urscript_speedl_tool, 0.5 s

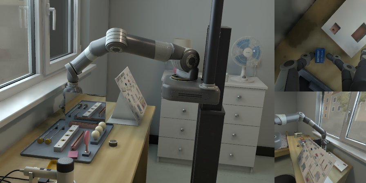R -356 623 1858, -6 98 17, 85 -4 52, 39, tips 0 -32 176, 30 125 157, 0 30 178, -30 125 157. Base. Camera 653, 1 25 97, 100 -5 0

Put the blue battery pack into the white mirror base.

speedl(in_tool([-0.001, -0.001, 0.003, 0.00, 0.00, 0.00]), a=5)
rq_move(207)
set_thumb([0.000, 0.010, 0.000])
set_index([0.000, 0.000, 0.000])
set_middle([0.000, -0.012, 0.000])
set_ring([0.000, 0.000, 0.000])
set_base([0.000, 0.000, 0.000])
